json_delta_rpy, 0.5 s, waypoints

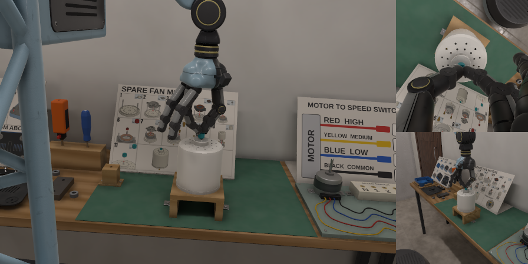R 562 -231 1020, 0 0 -100, -53 85 0, 0, tips 0 -9 175, 30 94 176, 0 9 178, -30 97 175. Base. Camera -286 -278 1285, 95 6 -32, 9 -99 6

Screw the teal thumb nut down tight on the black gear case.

{"arm": {"position": {"x": -0.2, "y": -0.1, "z": 4.1}, "rotation": {"roll": 0.1, "pitch": 0.1, "yaw": 0.1}, "thumb": {"thumb_x": 0.0, "thumb_y": 27.5, "thumb_z": -15.9}, "index": {"index_x": 0.0, "index_y": 0.1, "index_z": -0.1}, "middle": {"middle_x": 0.0, "middle_y": -42.0, "middle_z": -28.0}, "ring": {"ring_x": 0.0, "ring_y": -2.8, "ring_z": 1.1}}}
